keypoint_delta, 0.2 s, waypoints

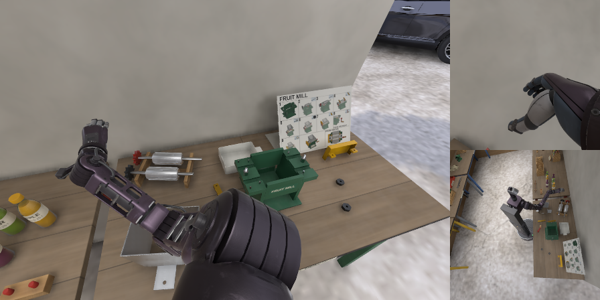R -417 400 476, -28 66 69, -22 -75 63, 64, tips 13 1 104, 18 78 105, 3 78 105, -10 78 102, -24 79 90. Base. Head -76 44. Camera 685, 0 69 72, 100 0 0

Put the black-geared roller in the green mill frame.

R529548526519520464525534492t500500500i500500500m500500500r500501500l500500500 B500500500
